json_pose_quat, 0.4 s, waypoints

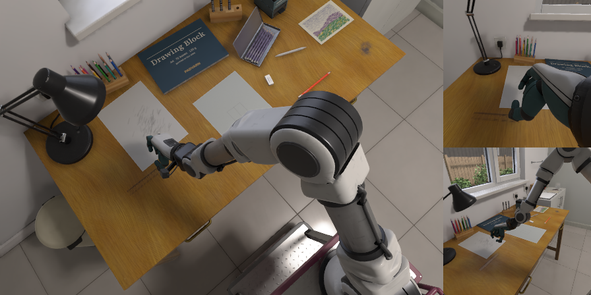R 895 109 112, 17 52 -84, 97 -21 7, 17, tips 17 24 107, 17 70 108, 6 44 75, -10 40 66. Camera 543 60 981, 26 -15 -95, -63 -77 -5
{"arm": {"position": [0.895, 0.109, 0.112], "rotation": [0.152, -0.740, -0.609, -0.243], "gripper": 0.017, "thumb": [0.017, 0.024, 0.107], "index": [0.017, 0.070, 0.108], "middle": [0.006, 0.044, 0.075], "ring": [-0.010, 0.040, 0.066]}}

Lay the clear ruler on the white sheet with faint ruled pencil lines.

{"arm": {"position": [0.890, 0.185, 0.018], "rotation": [0.171, -0.684, -0.688, -0.172], "thumb": [0.017, 0.023, 0.106]}}
